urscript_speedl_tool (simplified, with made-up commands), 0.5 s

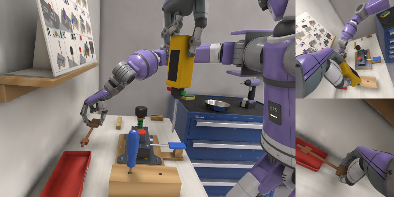R -183 290 659, 0 100 0, -100 0 -3, 29, tips 15 25 124, 25 69 125, 7 69 125, -10 43 55. L 72 -5 400, 1 100 -2, 56 -2 -83, 35, tips 15 -20 124, 24 -70 125, 6 -70 125, -10 -43 56. Base. Camera 403, 2 26 96, 100 -9 0

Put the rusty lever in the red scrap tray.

right: speedl(in_tool([0.205, 0.055, 0.042, 0.01, 0.00, -0.20]), a=5)
right: rq_move(217)
right: set_thumb([0.000, 0.000, 0.000])
right: set_index([0.000, 0.000, 0.000])
right: set_middle([0.000, 0.000, 0.000])
right: set_ring([0.000, 0.000, 0.000])
left: speedl(in_tool([0.000, 0.000, 0.000, 0.00, 0.00, 0.00]), a=5)
left: rq_move(201)
left: set_thumb([0.000, 0.000, 0.000])
left: set_index([0.000, 0.000, 0.000])
left: set_middle([0.000, 0.000, 0.000])
left: set_ring([0.000, 0.000, 0.000])
set_base([0.000, 0.000, 0.000])
